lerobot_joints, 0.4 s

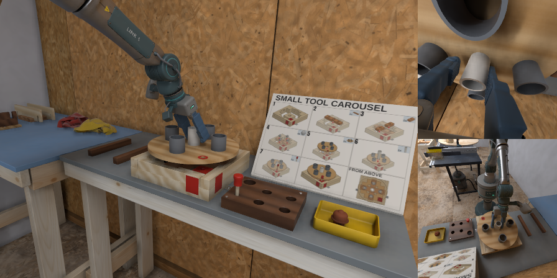R joints 2 36 87 -2 29 3, 757 -35 945, 47 -4 -88, 7 100 -1, 53. Torso joints 101. Camera 102 -562 1182, 79 55 -28, 58 -82 4
{"j1.pos": 2.4, "j2.pos": 35.7, "j3.pos": 86.8, "j4.pos": -2.3, "j5.pos": 29.1, "j6.pos": 3.4, "grip.pos": 59, "t1.pos": 101.3}

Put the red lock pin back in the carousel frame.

{"j1.pos": 2.6, "j2.pos": 32.3, "j3.pos": 84.0, "j4.pos": -1.8, "j5.pos": 35.2, "j6.pos": 3.2, "grip.pos": 59, "t1.pos": 101.3}
